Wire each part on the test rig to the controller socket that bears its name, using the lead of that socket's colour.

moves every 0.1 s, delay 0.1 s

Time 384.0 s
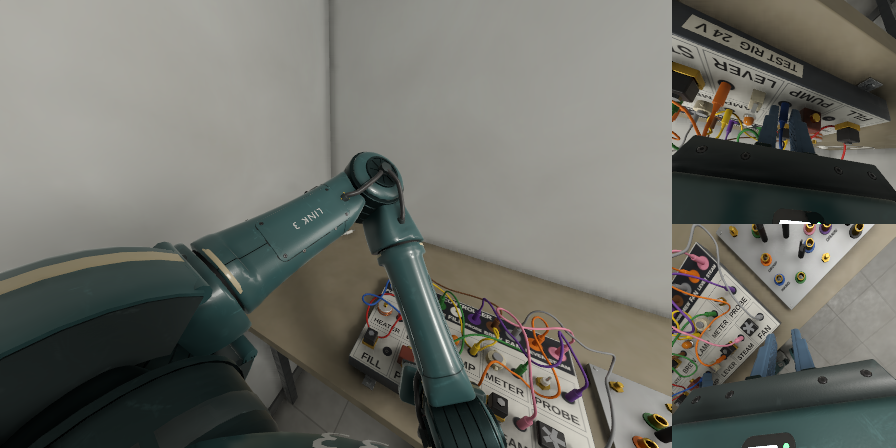C534 R594592253523597511543500410022e619528183 L542623300520579558405500533020e509538327 E540534

hold
L500496498
L499491495
L497482491
L496472489
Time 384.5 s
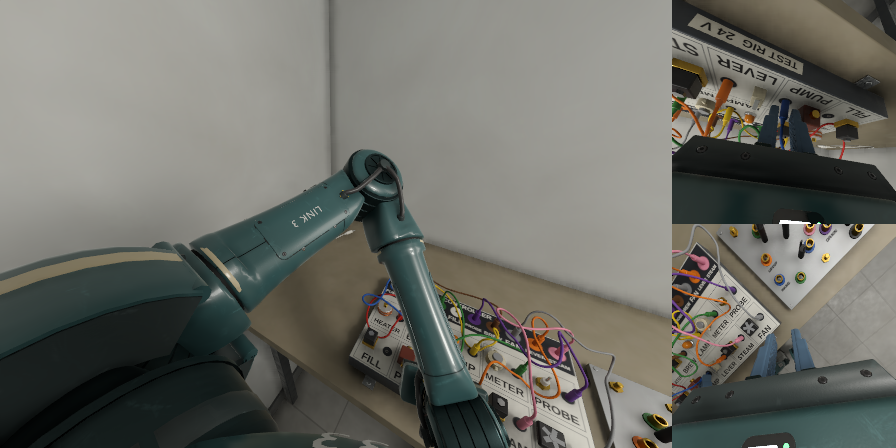C534 R594592253523597511543500410022e619528183 L541621300520579558405501533016e508537327 E540534

L497460490
L498452492500499500532
L503452495497497497500
L511458497493495493500
L522473498487489488500
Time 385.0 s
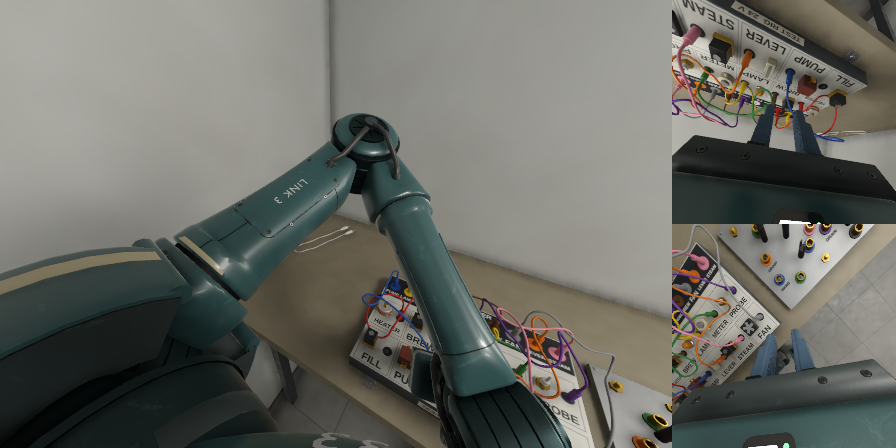C534 R594592253523597511543500410022e619528183 L540602295521579557405502532027e504524327 E540534

L533487499482483482500
L539494503479479479500
L541496509478477478500
L539496516478476478500
L537495523479475479500
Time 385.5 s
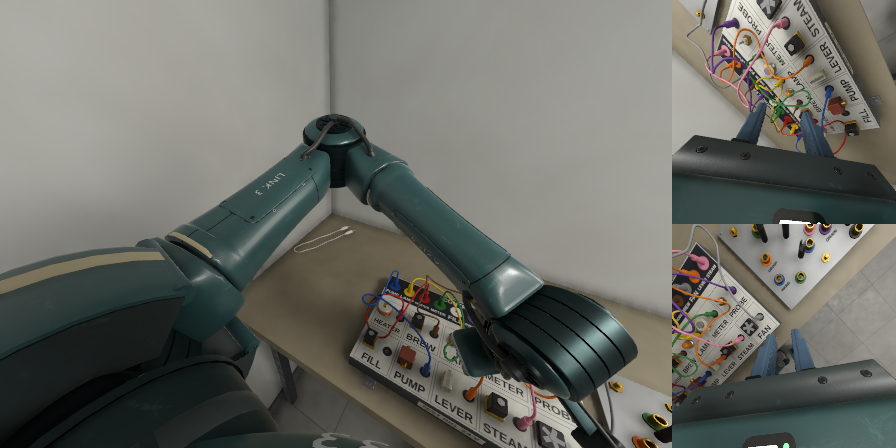C534 R594592253523597511543500410022e619528183 L558591296533587537408538493048e496528334 E540534

L535495533479473479500
L532496541480472479500
L526498549481471479500
L520500555482471480500
L513503560484472482500
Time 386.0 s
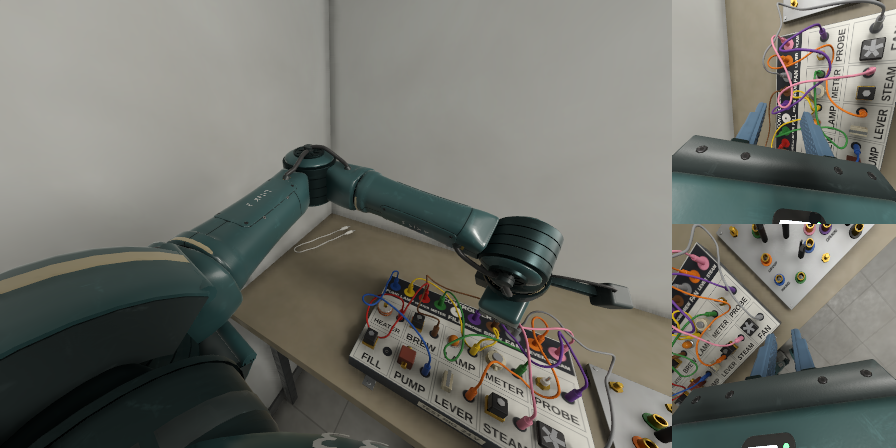C534 R594592253523597511543500410022e619528183 L576589315551582525447553434048e485540342 E540534

L506505562486473484500e476518507
L499507563487474485500e475515506
L493510563489475486500
L487513562491476488500
L483513560492477489500
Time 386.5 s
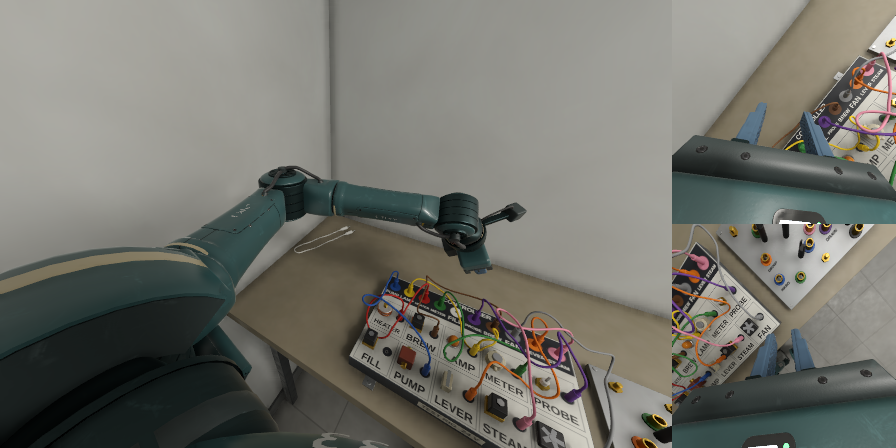C534 R594592253523597511543500410022e619529183 L579592345559574531498540409048e472551345 E540534

L478514559493478489500
L473516557494479490500
L469516555495479491500e479510500
L466516552496480492500e479509499
L464517549497481492500e479509498
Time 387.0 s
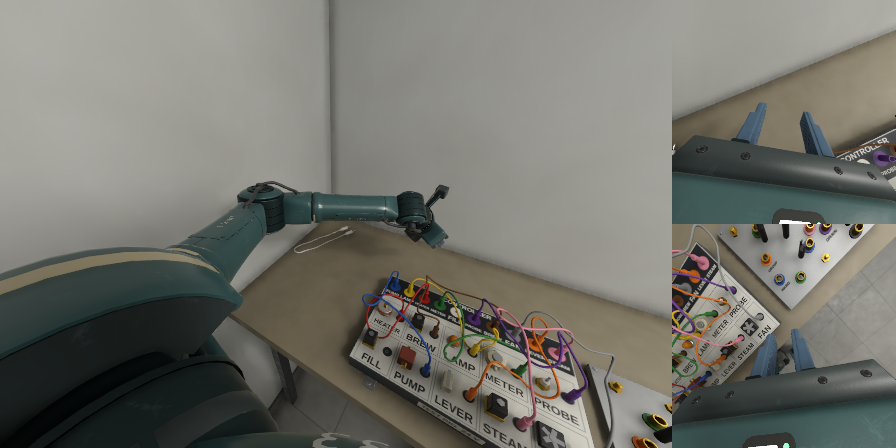C534 R594592253523597511543500410022e619529183 L568599378557568546543523413048e460558346 E540534

L461518548497482493500
L457517546498482493500
L453516545499482494500
L450517542499483494500
L448516540500483494500e481503497
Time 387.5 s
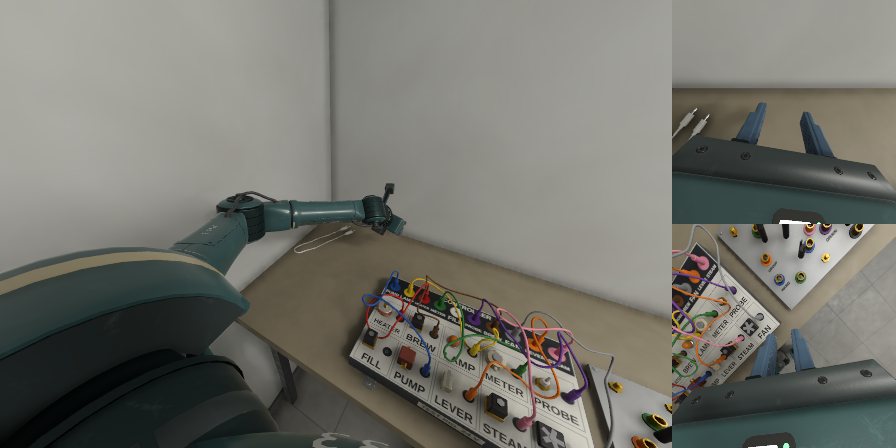C534 R594592253523597511543500410022e619529183 L544610407546563562576509435048e449564344 E540534

L447515537500484495500e481503496
L448514533501485496500e483505495
L454517527501488497500
L464518520501491497500
L478515511
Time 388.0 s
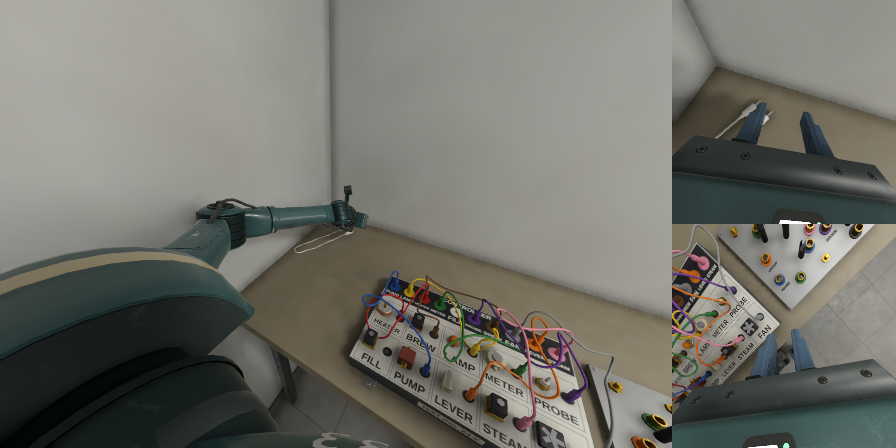C534 R594592253523597511543500410022e619529183 L518618425533560573591502458048e440566342 E540534

L490512504500498500500
L497506501
hold
hold
L502505501500500500486
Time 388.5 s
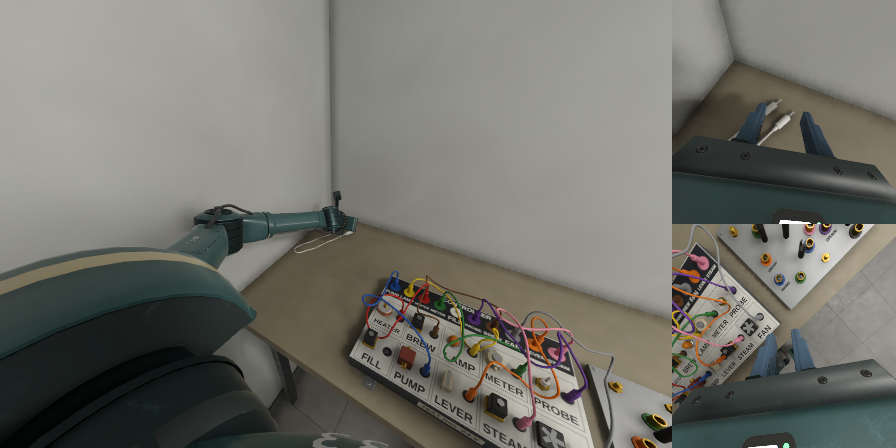C534 R594592253523597511543500410022e619529183 L510624429529559575593500464048e439569341 E540534

L503510503500501500500
L504516504
L503519504500501500500
L502518502
L500515500
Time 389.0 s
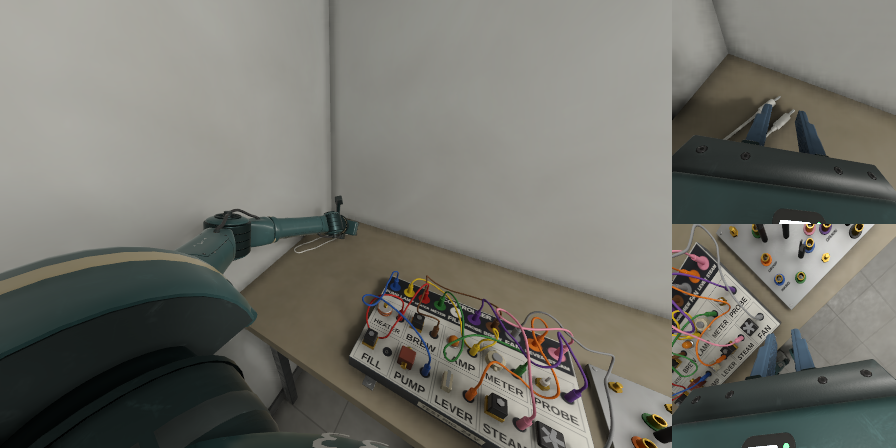C534 R594592253523597511543500410022e619529183 L511629431530559575593500463034e443572341 E540534

L500509500
L500505500
hold
hold
hold
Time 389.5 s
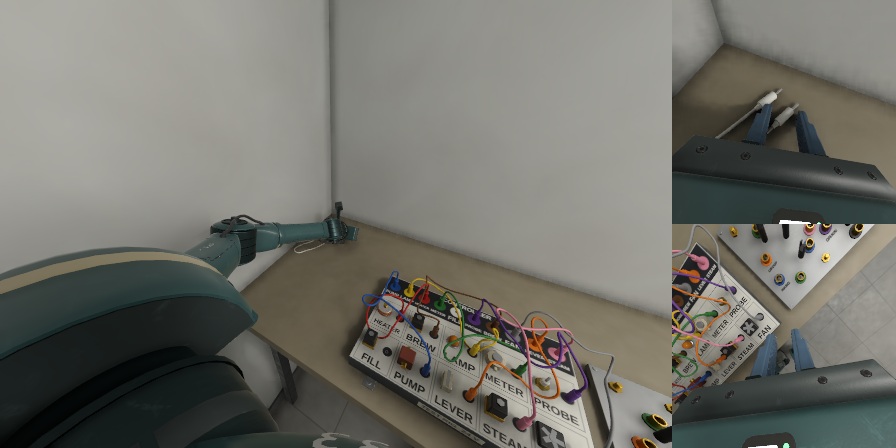C534 R594592253523597511543500410022e619529183 L511635431530559575593500462034e445574340 E540534

L500500500500500500466
hold
hold
hold
hold
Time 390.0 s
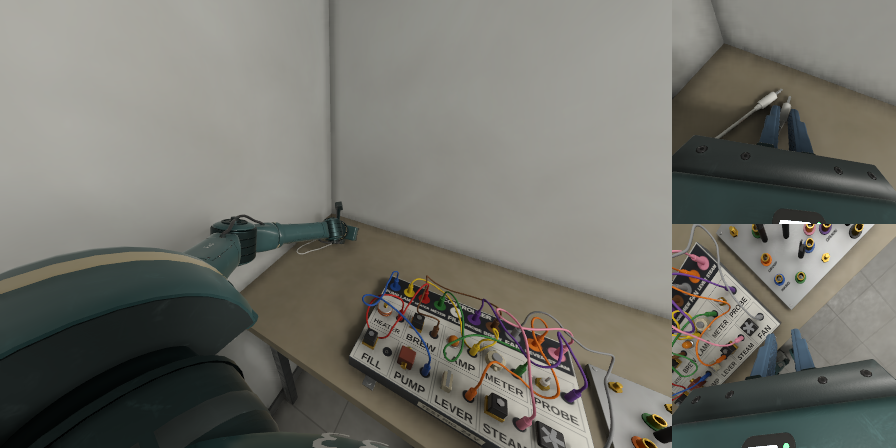C534 R594592253523597511543500410022e619529183 L511635431530559575593500462011e445574340 E540534

hold
L500496500
L500487500
L500481500
L500479500e493488504
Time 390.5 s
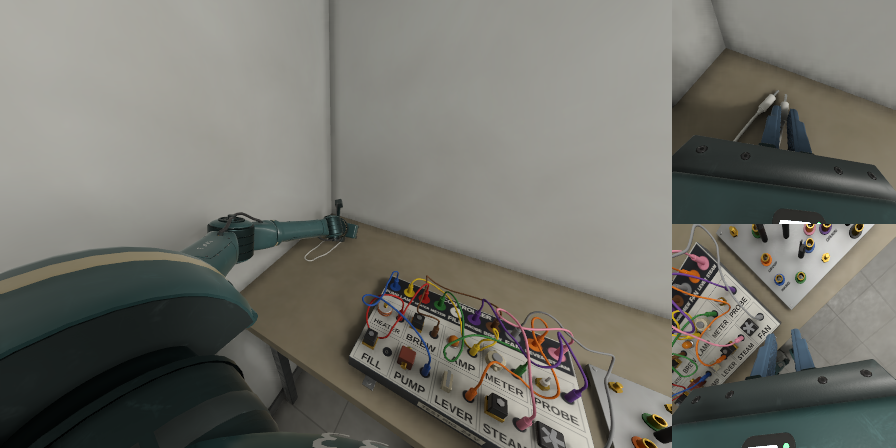C534 R594592253523597511543500410022e619529183 L511632431530559575593500462011e444573341 E540534

L500484501e495489503
L500493500
L500499500
hold
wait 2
L502491502500499500500
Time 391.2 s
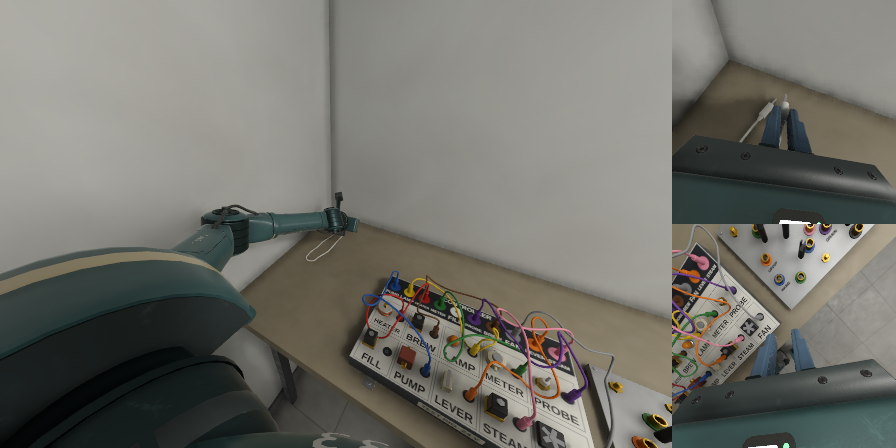C534 R594592253523597511543500410022e619529183 L511626431530559575593500462011e442569342 E540534

L504479505500497499500
L507462508500494499500
L509450510500493499500
L510442508500492499500
L508441505500492499500
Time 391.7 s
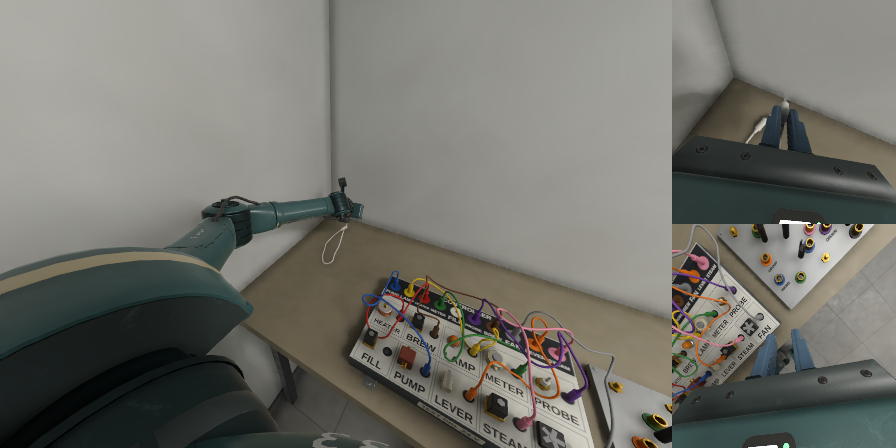C534 R594592253523597511543500410022e619529183 L514614433526559577595499468011e444564344 E540534

L507439501499493499500e508476506
L505440498499493499500
L503441495498493499500
L502442492498494499500
L499441488497495500500
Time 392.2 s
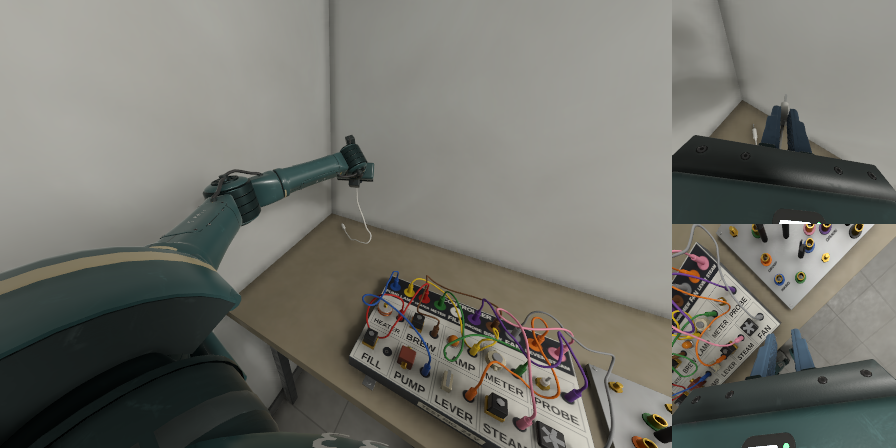C534 R594592253523597511543500410022e619529183 L518578434516560579598497483011e448553346 E540534

L497442484497495500500
L496443481497496500500
L495445479497496500500
L493446476497496501500
L491447473496497501500
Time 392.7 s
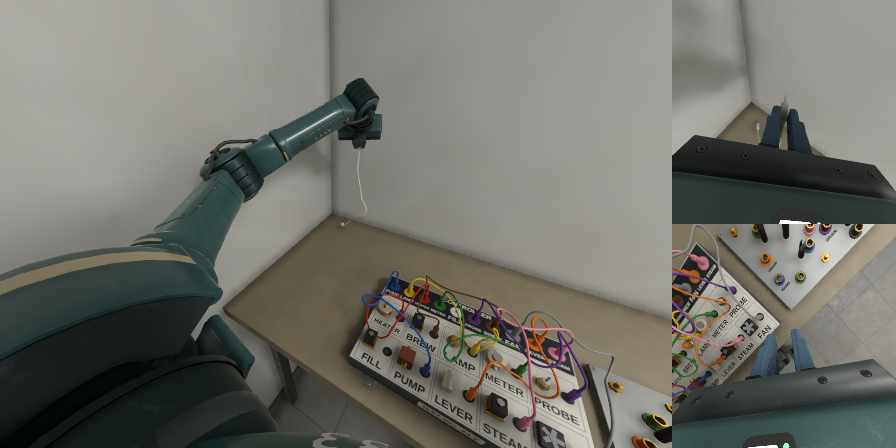C534 R594592253523597511543500410022e619529183 L516546425509564576600496491011e451540347 E540534

L488448470496497501500
L486450468497497502500e499472495
L485453466497498502500
L485458467496498502500
L488469474
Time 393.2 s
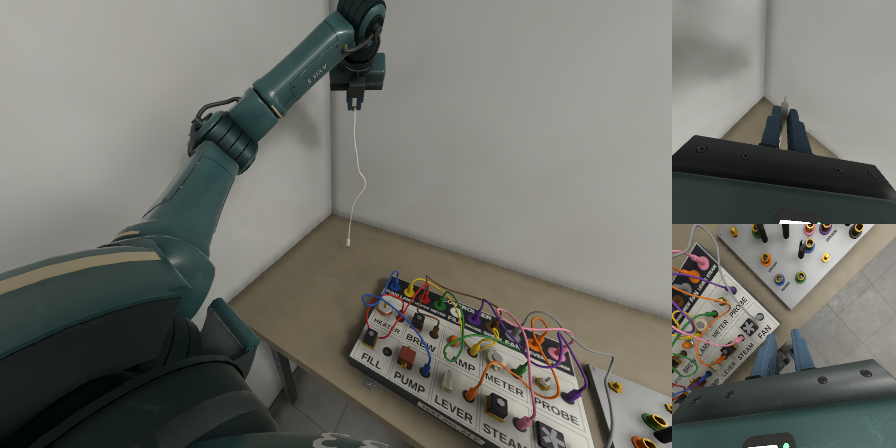C534 R594592253523597511543500410022e619529183 L509518408504568573600498497011e451526345 E540534

L492480483498499501500
L496491493499500501500e498491497
L499497498
hold
hold
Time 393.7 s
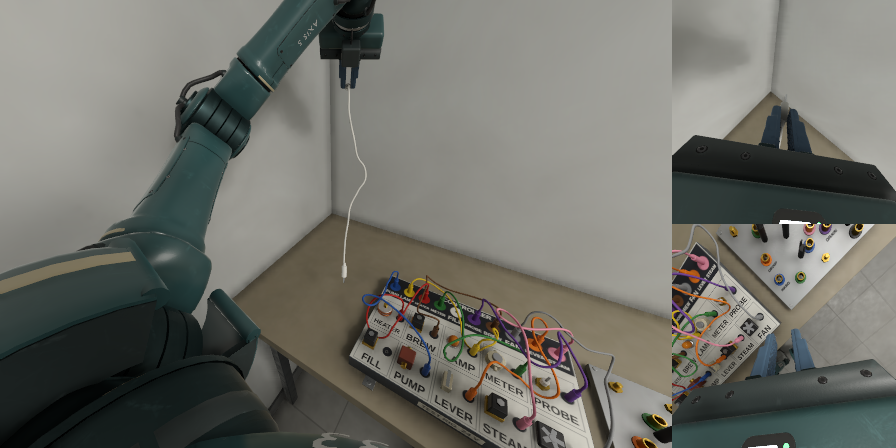C534 R594592253523597511543500410022e619529183 L505508400502571571600500498011e451519343 E540534

hold
hold
L500501501
hold
hold
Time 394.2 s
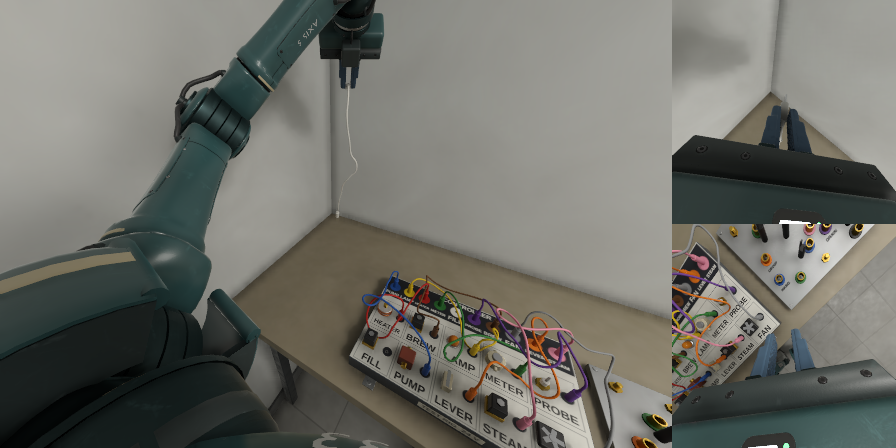C534 R594592253523597511543500410022e619529183 L505508400502571571600500498011e451520343 E540534

hold
hold
hold
hold
hold
